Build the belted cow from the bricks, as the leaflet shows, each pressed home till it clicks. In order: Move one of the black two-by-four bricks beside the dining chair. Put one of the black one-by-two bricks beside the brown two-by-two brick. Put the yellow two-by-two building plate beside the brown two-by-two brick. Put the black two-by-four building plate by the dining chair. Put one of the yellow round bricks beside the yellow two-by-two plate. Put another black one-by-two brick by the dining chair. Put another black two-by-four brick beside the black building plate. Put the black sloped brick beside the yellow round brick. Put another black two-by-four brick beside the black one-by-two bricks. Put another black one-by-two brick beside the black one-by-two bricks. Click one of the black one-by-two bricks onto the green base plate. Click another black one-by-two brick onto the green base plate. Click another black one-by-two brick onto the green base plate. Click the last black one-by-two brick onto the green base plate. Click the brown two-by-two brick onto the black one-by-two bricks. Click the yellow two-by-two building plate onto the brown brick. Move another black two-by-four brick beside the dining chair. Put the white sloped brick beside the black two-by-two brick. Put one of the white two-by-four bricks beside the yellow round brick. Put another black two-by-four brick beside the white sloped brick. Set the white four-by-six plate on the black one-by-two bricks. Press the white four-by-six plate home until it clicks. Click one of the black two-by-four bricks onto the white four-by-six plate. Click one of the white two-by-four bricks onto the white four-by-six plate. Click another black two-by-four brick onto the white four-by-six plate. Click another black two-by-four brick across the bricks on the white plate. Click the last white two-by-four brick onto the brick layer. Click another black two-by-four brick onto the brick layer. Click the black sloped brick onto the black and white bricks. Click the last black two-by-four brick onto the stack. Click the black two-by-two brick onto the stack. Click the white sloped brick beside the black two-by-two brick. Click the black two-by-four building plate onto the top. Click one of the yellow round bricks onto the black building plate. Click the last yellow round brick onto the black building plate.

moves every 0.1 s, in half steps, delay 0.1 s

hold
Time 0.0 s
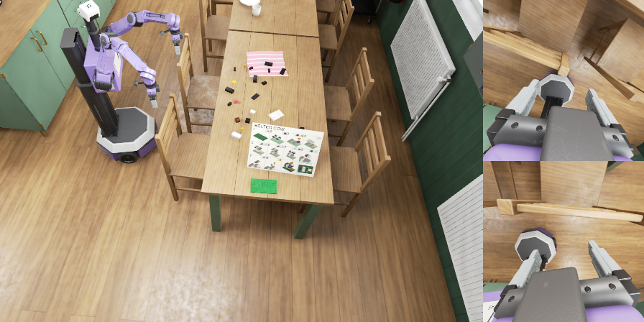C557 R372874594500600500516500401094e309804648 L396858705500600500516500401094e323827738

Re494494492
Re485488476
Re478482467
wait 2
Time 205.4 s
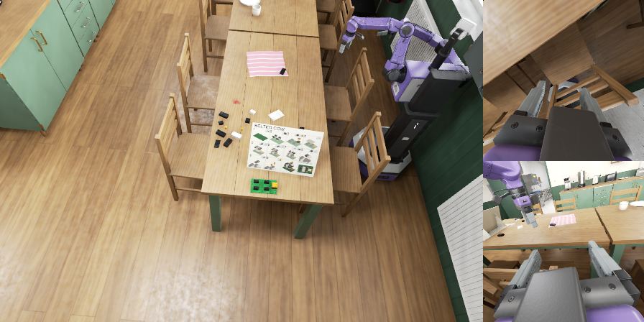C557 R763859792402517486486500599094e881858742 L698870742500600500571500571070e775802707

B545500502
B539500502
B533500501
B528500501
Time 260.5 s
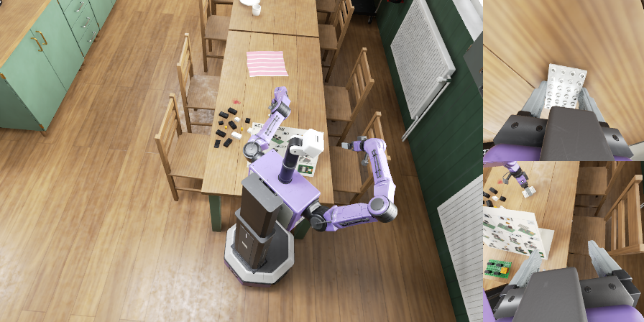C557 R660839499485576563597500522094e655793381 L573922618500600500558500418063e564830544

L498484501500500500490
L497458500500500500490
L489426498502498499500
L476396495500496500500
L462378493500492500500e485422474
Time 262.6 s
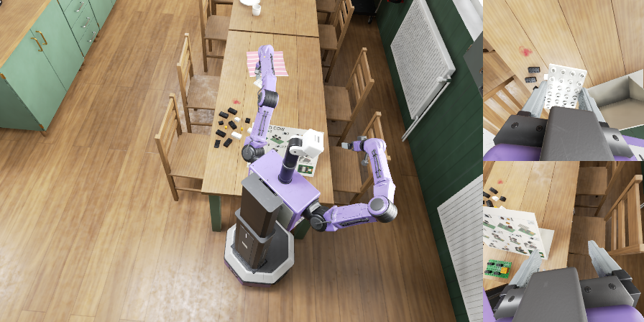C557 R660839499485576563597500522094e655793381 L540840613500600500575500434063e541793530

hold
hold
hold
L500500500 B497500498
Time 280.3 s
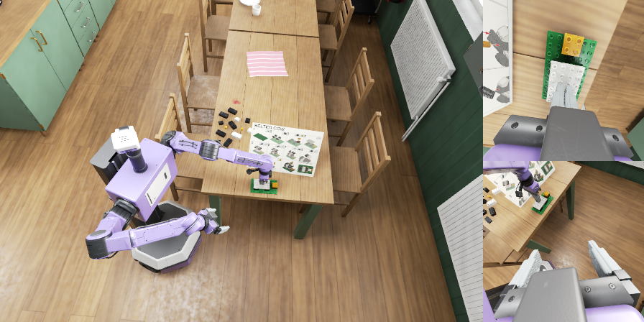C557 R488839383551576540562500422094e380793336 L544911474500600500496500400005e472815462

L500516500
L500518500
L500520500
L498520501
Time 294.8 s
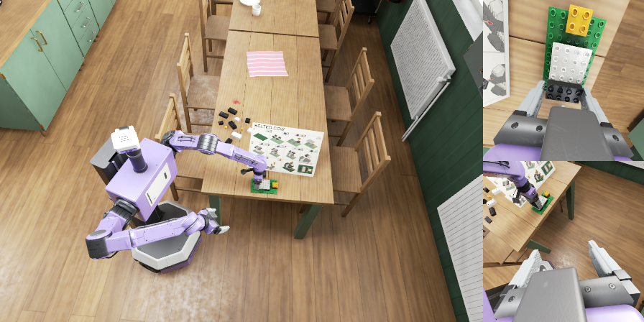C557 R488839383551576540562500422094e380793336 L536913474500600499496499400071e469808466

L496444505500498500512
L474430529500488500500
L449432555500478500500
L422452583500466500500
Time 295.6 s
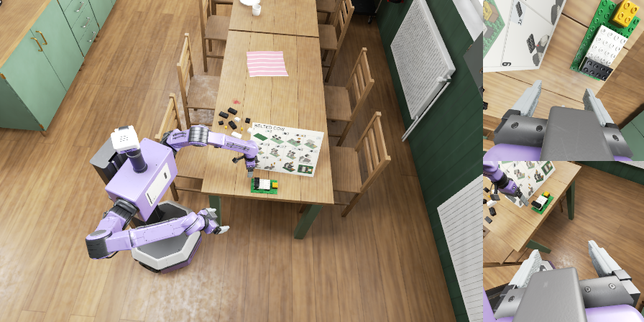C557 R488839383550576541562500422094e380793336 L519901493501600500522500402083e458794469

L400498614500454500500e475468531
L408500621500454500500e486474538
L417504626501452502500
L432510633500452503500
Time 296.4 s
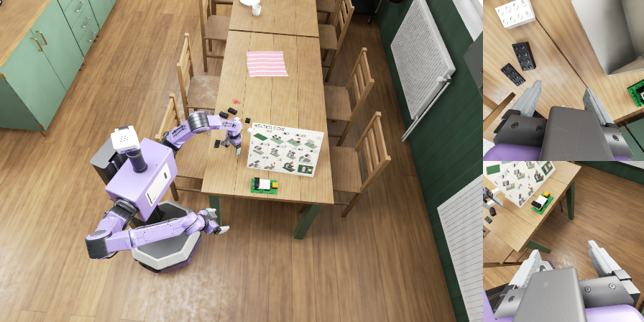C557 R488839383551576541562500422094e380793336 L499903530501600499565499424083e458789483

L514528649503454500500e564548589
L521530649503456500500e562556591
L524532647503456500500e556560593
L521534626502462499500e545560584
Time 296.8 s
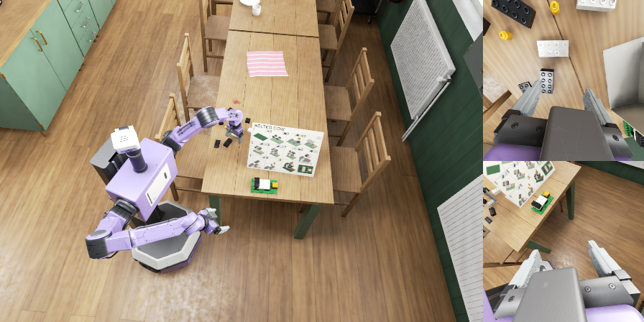C557 R488839383551576541562500422094e380793336 L501907555500600499583500444083e470797501

L518534601502470499500
L512526563
L506516535
hold
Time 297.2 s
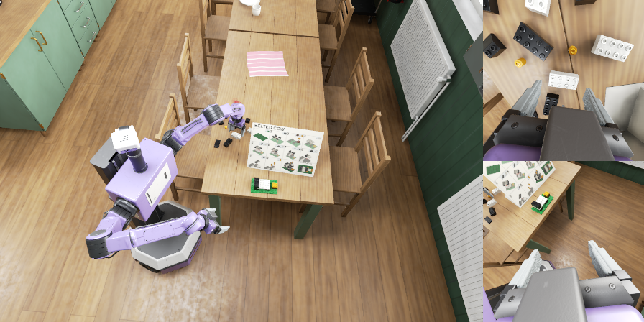C557 R488839383551576540562500422094e380793336 L504912567500600499589500454083e473804509

L501502504
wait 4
L502498499
hold
hold
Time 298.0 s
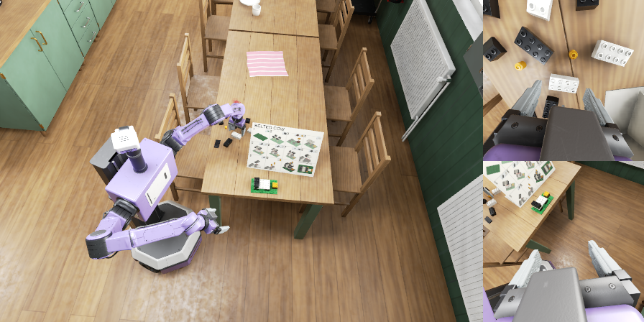C557 R488839383551576540562500422094e380793336 L504912568500600500589500455083e474805510

hold
hold
L499518498500498500495
L500536497500496500500
L500550497
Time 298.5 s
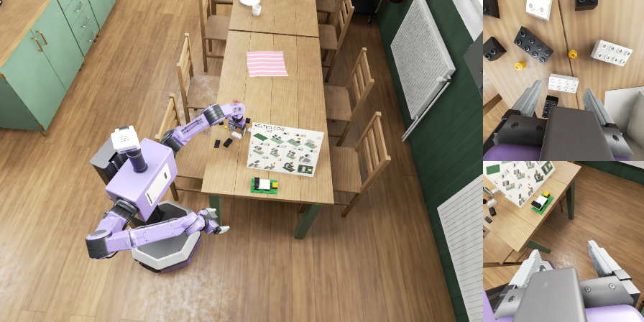C557 R488839383551576540562500422094e380793336 L504913568500600500589500455078e475805510

L502552499
L500538500
hold
hold
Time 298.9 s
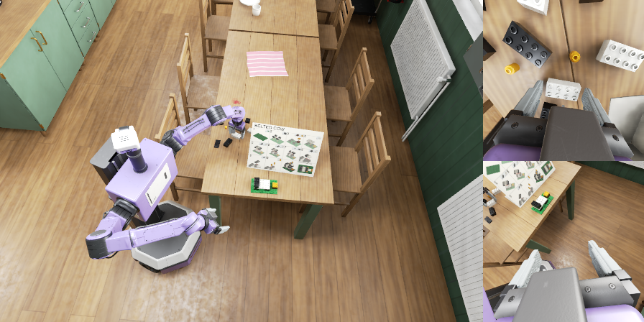C557 R488839383551576540562500422094e380793336 L504920568500600500590500457078e476808512

hold
hold
L500500500500500500460
L500500500500500500460
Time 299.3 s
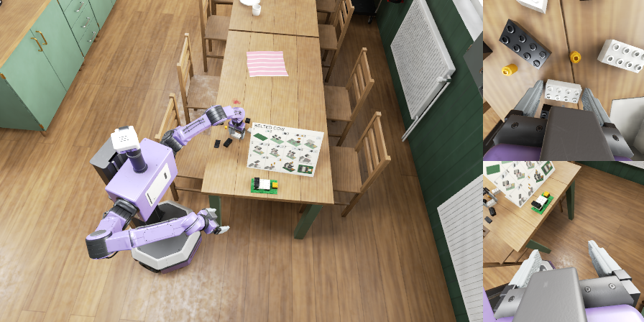C557 R488839383551576540562500422094e380793336 L504921568500600500590500457067e476809513

L500500500500500500460
L500500500500500500490
L499486498500500500490
L499458496500500500490
L495436474500508500500
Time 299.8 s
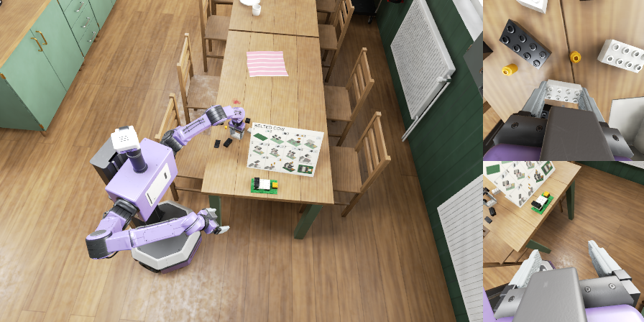C557 R488839383551576540562500422094e380793336 L504920568500600500590500457062e476809513

L489426438500518500500
L480432403501528502500e461436414
L474444377501534502500e454436402
L474456365500540503500e449442398
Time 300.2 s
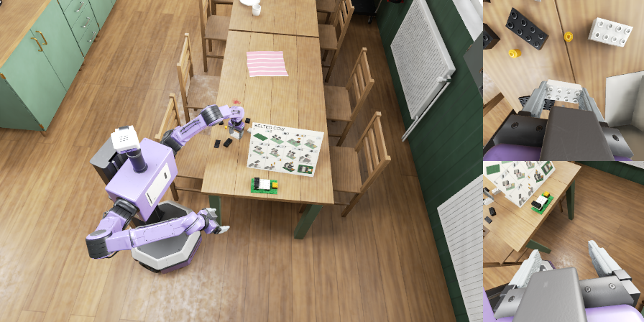C557 R488839383551576540562500422094e380793336 L502909556501600501584500446062e470798501

L477466358498542501500e443450400
L487470355498544501500
L503472353498546501500
L521476354498548501500
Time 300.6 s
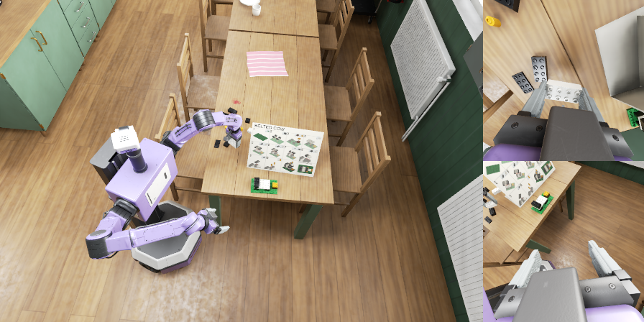C557 R488839383550576540562500422094e380793336 L499904537501600501572500431062e464792489

L539480359498548501500
L559484364498548501500
L573488371498548501500e489512446
L588492377498548501500e505522454
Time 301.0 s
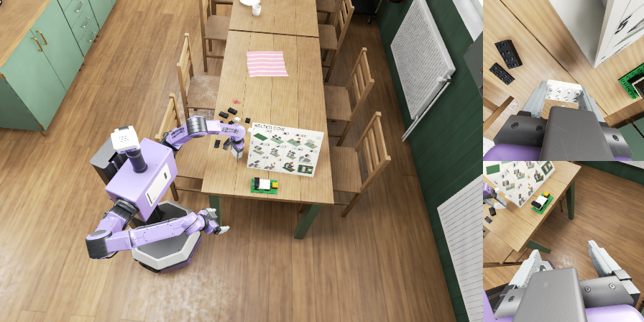C557 R488839383551576540562500422094e380793336 L507900513500600501550501413062e456790475

L597496383497546500500e518528464
L604498388497544500500
L609498392499544498500
L611498395499542498500
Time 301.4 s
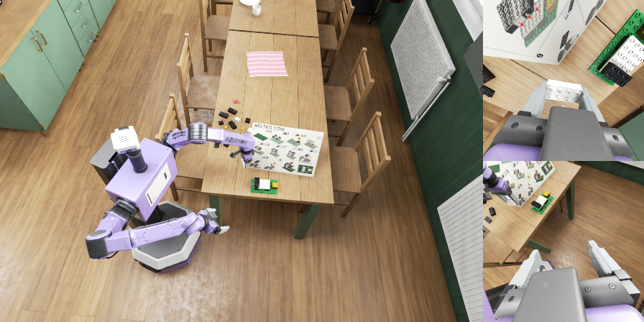C557 R488839383551576540562500422094e380793336 L520900498500600500530500405062e458794471

L612500396499542498500
L607502403499540498500e550556490
L599508409499538498500
L581520428499532498500
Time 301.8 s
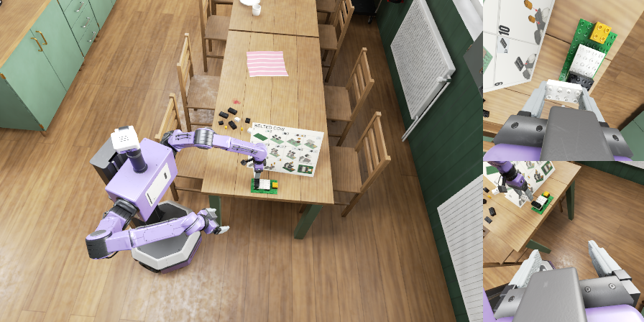C557 R488839383551576540562500422094e380793336 L537900482500600500508500400062e465801469

L555538449500522500500
L531542472
L515534486
L506518495499502498500
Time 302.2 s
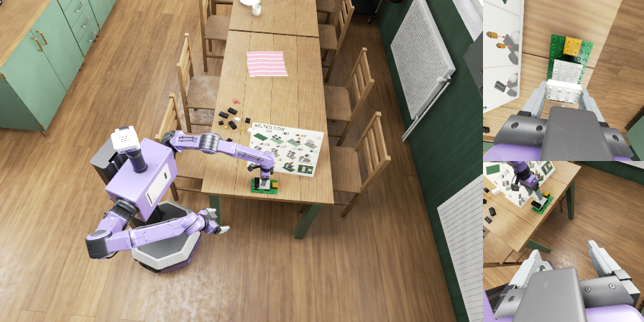C557 R488839383551576540562500422094e380793336 L546905474500600500496500400062e472810468

hold
hold
hold
L497510500
L494522502
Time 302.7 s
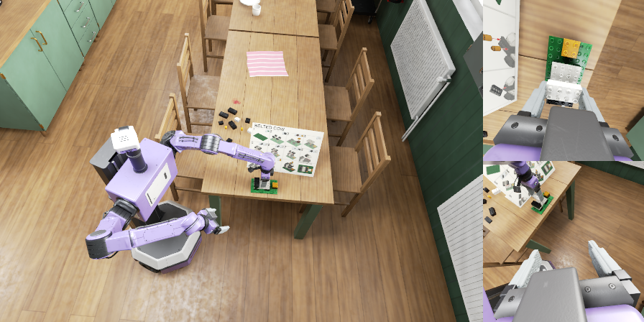C557 R488839383551576540562500422094e380793336 L546906474500600500496500400062e472811468

L491532502
L490534500
L493526500
L497518500
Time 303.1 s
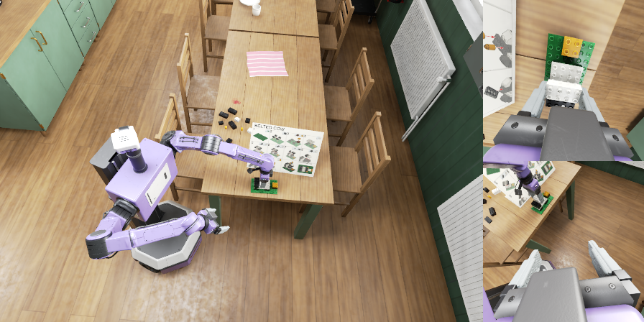C557 R488839383551576540562500422094e380793336 L545910474500600500496500400062e473812468

hold
L500504500
hold
hold
hold
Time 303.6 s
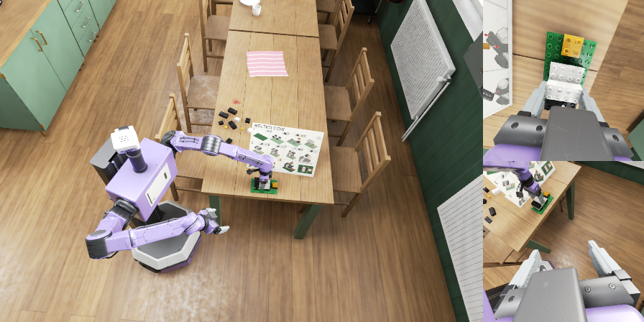C557 R488839383551576540562500422094e380793336 L544912474500600500496500400062e473813467

L500506500
L500510500
L500514500
L500520500
L500524500
L500528500
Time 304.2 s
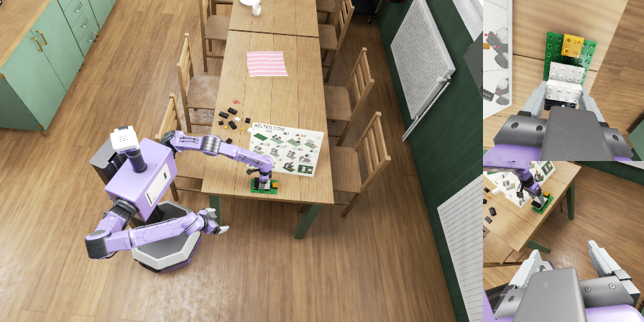C557 R487839383551576540562500422094e380793336 L544912474501600500496500400062e474813468

hold
hold
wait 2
L500512500
L500502500
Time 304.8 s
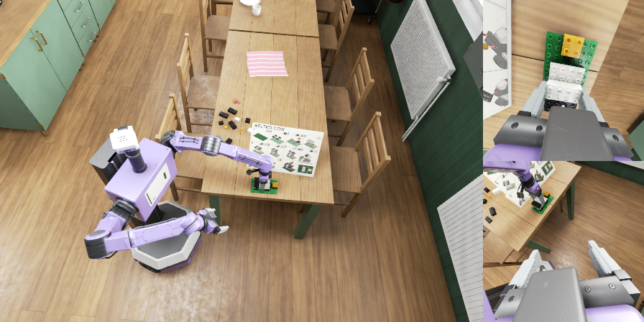C557 R487839383551576541562500422094e380793336 L544913474501600500496500400062e474813468

L500500500
L500500500500500503510
L500500500501500502509
hold
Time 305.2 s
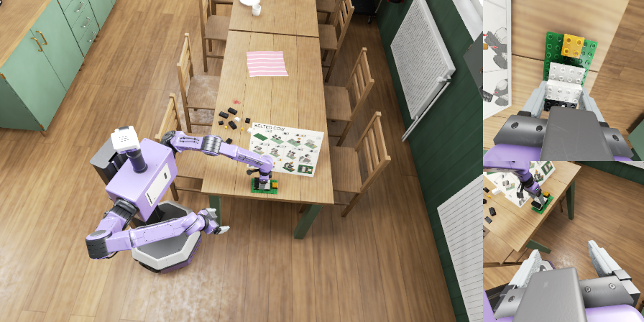C557 R488839383551576540562500422094e380794336 L545913474500600500496500400071e474813468

L500498500500500500500
L500494500
L498468501e489484496
L494442505500500500512
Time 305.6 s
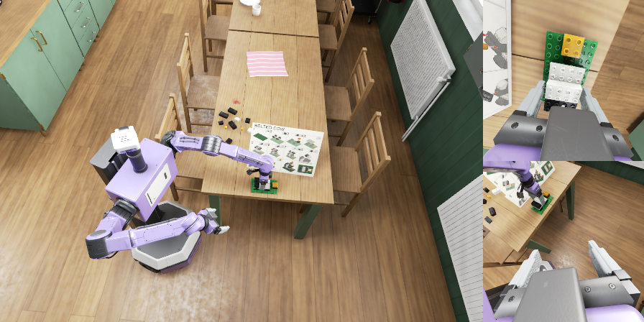C557 R488839383551576540562500422094e380793336 L545913474500600500496500400071e474813468

L468422524500494500500
L436420548500490500500
L407434569500484500500
L390448584500482500500e424420509
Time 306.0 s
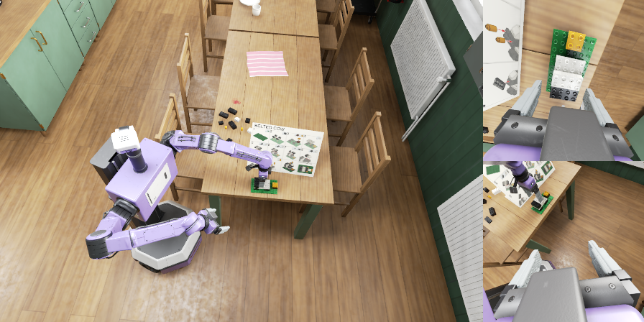C557 R488840383550576541562500422094e380793336 L539902478500600500499500400083e466802468

L381462591501480502500e426428510
L379468595501480502500e428436514
L384474601500480503500e436444521
L391480611500480503500
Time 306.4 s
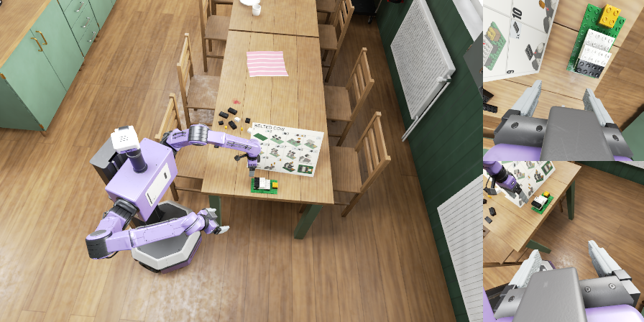C557 R488839383550576541562500422094e380793336 L522895492501600500509500400083e455791470

L402490623500478503500
L415498630501478502500
L429508640501478502500
L443514645501478502500
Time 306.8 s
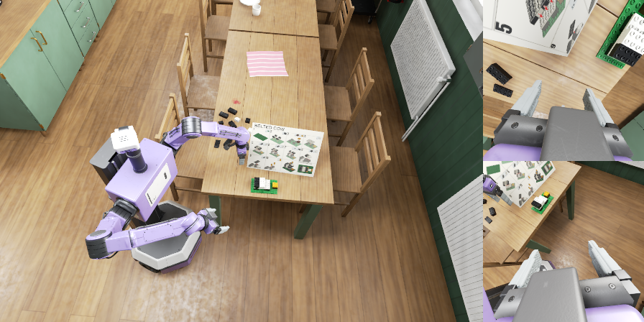C557 R488839383551576541562500422094e380793336 L507893510500600500520500402083e450786477

L455522651501478502500e534502577
L466528652500478500500e545512584
L475532653501478502500
L481534656503478500500
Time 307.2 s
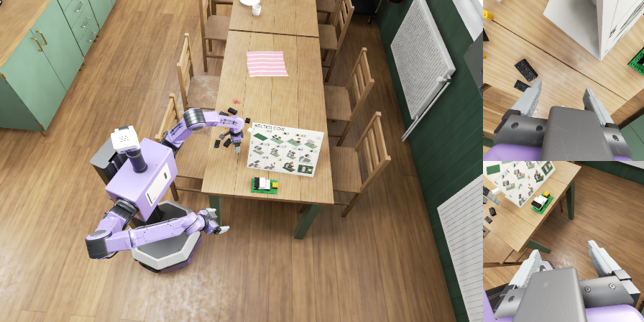C557 R488839383551576541562500422094e380793336 L501896533500600499532499405083e456787490

L486536655503478500500
L487538657503480500500
L490540657503480500500
L490540657503480500500
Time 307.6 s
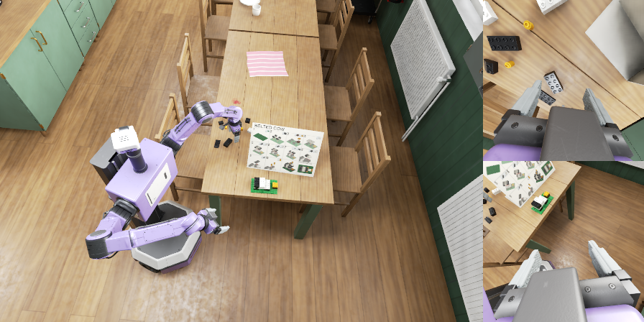C557 R488839383551576541562500422094e380793336 L499901553500600499541499409083e462791502

L490540657503480500500
L489538653502480499500e525568604
L489540633502482499500e518566591
L492540606502486499500
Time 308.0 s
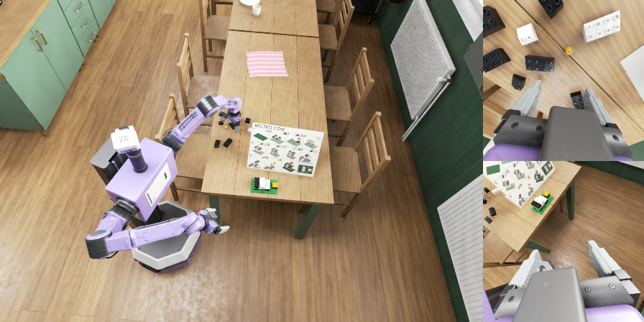C557 R488839383551576541562500422094e380793336 L498907579500600499552499414083e467802523

L494530569
L496518538503496500500
hold
hold
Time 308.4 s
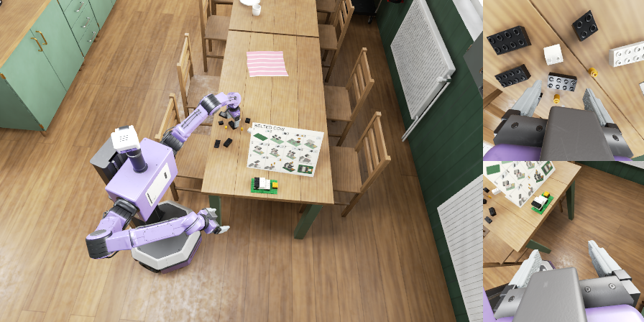C557 R488839383551576540562500422094e380793336 L497912590500600499555499417083e468807529

hold
hold
L500512500
L502524499500498500495
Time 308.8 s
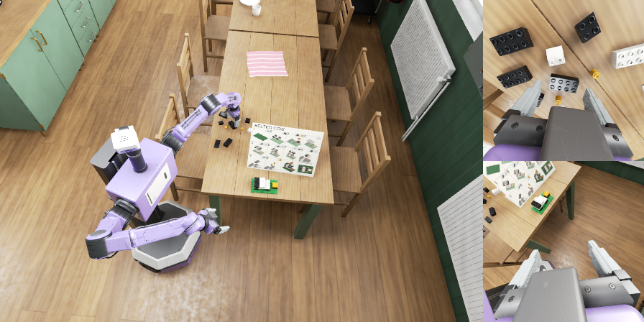C557 R488839383551576540562500422094e380793336 L497912591500600500556500417083e468807529

L502534499
L502538499
L500538500
L500536500
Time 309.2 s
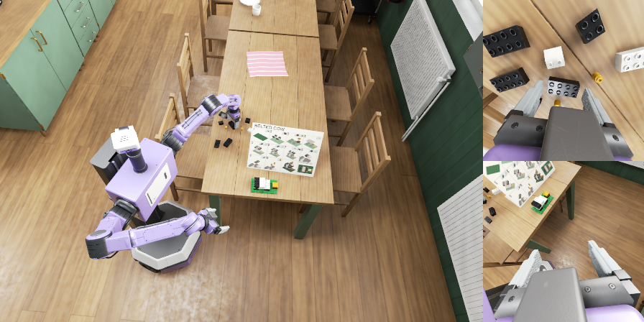C557 R488839383551576540562500422094e380793336 L497918590500600500556500417078e469810531

L500524500
L500514500
hold
hold
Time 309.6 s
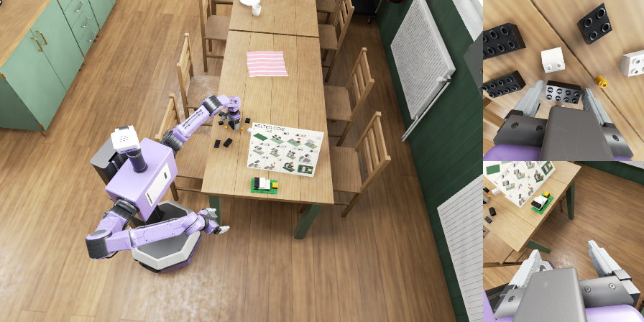C557 R488839383551576540562500422094e380793336 L497921590500600500556500417078e470812532

hold
L499500498500500500460
L499500498500500500460
L500500500500500500460
L500500500500500500490
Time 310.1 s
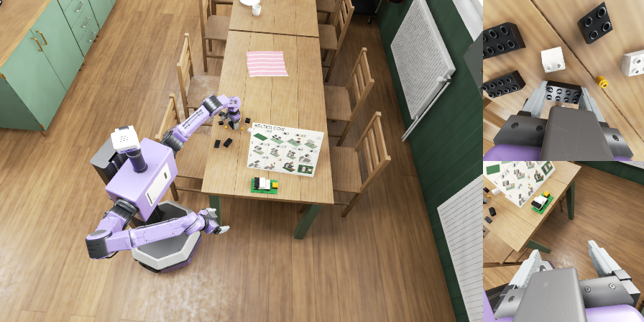C557 R488839383551576540562500422094e380793336 L497921590500600500556500417062e470812532

L500484497500500500490
L501456494500502500490
L503434470500504500500
L504430432500510500500
L504440392500514500500
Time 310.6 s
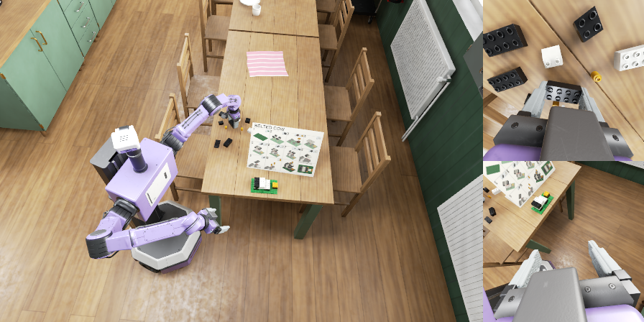C557 R488839383551576540562500422094e380793336 L497915588500600500555500417062e469809530

L505454366500516500500e488432400
L507466352498518501500e486440394
L507472348498518501500e483446393
L507476345498520501500e477452395
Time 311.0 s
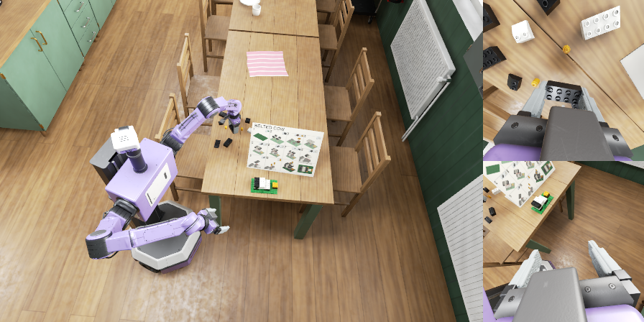C557 R488839383550576540562500422094e380793336 L499907566500600501547500412062e466796512

L507476345498520501500e470456395
L506478344498520501500
L507478345498520501500
L510478346498520501500
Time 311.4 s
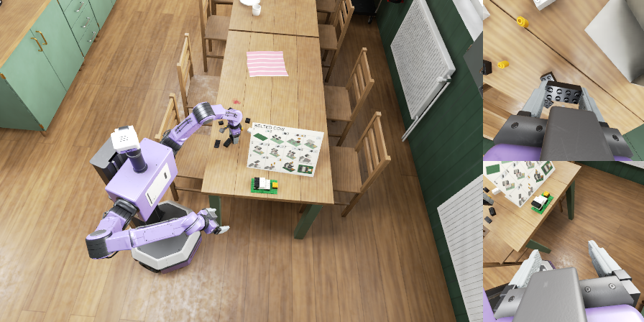C557 R488839383550576540562500422094e380793336 L499904545500600501539500408062e463791500

L515478346498520501500
L529480349498520501500
L545484352498520501500e474502417
L563488361497522500500e488512427
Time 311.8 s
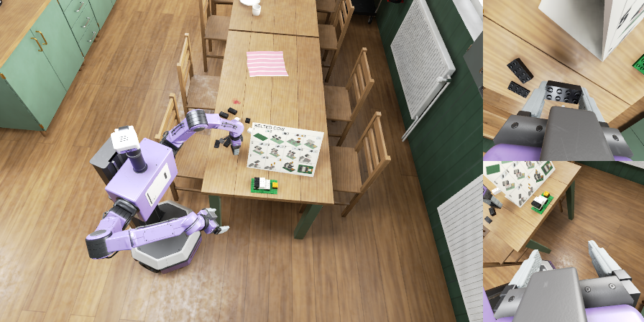C557 R488839383551576540562500422094e380793336 L502900522500600501529501404062e456787485

L581490368497522500500
L595494377497522500500
L607496386499522498500
L617500396499522498500
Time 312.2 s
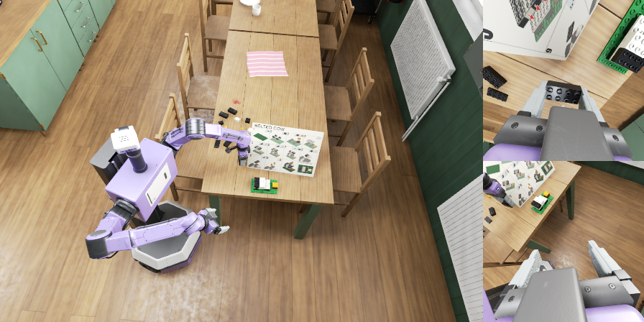C557 R488839383551576540562500422094e380793336 L514899502500600500517501402062e455790474

L624502403499520498500
L629504409500520500500e565564487
L632504412500520500500e568572491
L628506417499518498500e569578496
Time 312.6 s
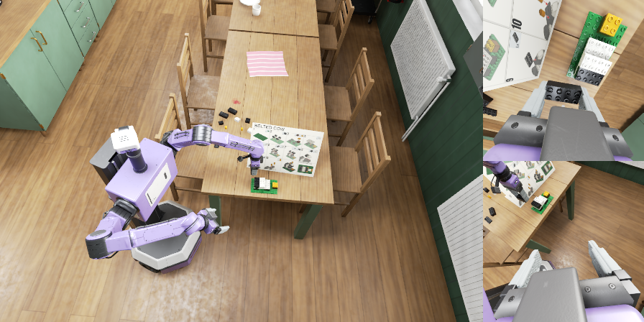C557 R488839383551576540562500422094e380793336 L536899485499600501505501400062e465800470

L618510425499518498500e568582504
L596524438499514498500e559580506
L566540458499510498500e549570506
L539544476
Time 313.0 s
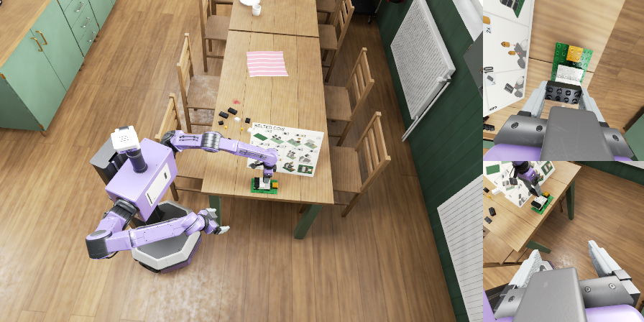C557 R488839383551576540562500422094e380793336 L552901475499600501497501400062e475813471

L519534488
hold
hold
hold
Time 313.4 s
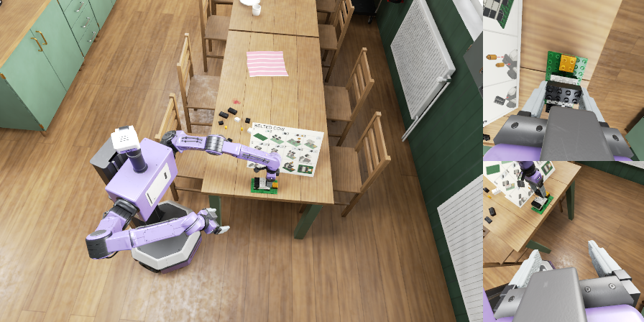C557 R488839383551576540562500422094e380793336 L554906473500600500496500400062e477816471

hold
L498512501
L496524501
L494536499
L494538499
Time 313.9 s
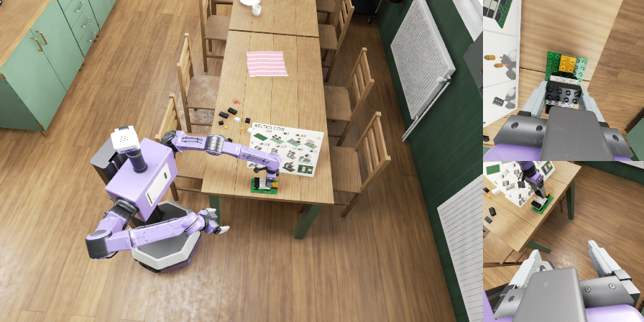C557 R488839383551576540562500422094e380793336 L554907473500600500496500400062e477817471

L494530499
hold
L498508501
hold
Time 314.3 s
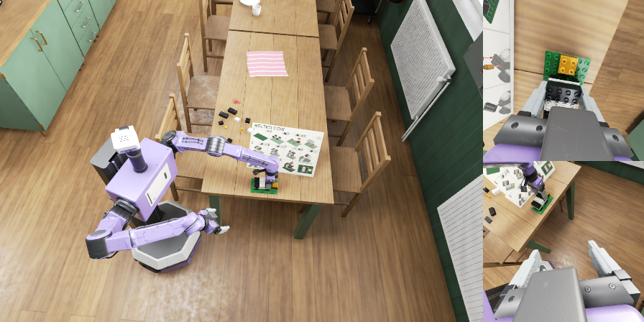C557 R488839383551576540562500422094e380793336 L553912473500600500496500400062e478819470

L500502500
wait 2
L500506500
L500510500
L500516500
L500520500
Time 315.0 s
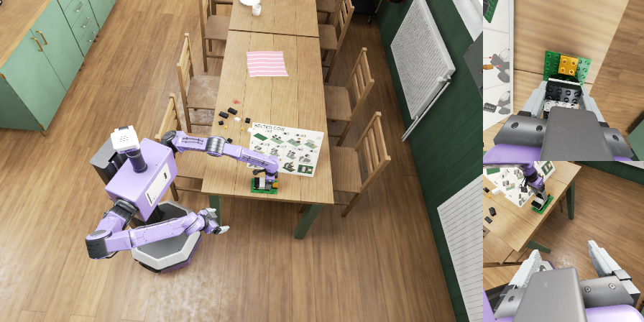C557 R488839383551576540562500422094e380793336 L553912473500600500496500400062e478819470

L500524500
L500528500
hold
hold
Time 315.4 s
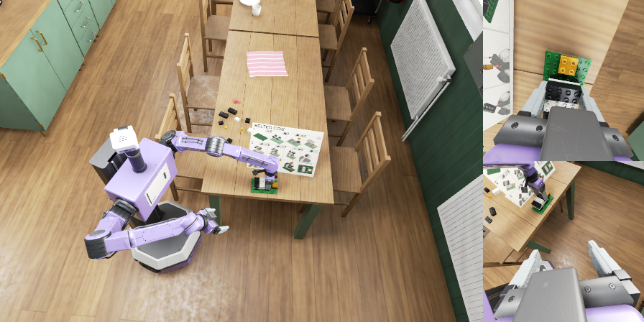C557 R487839383551576540562500422094e380793336 L553913473501600500496500400062e479820471

hold
L500526500
L500528500
hold
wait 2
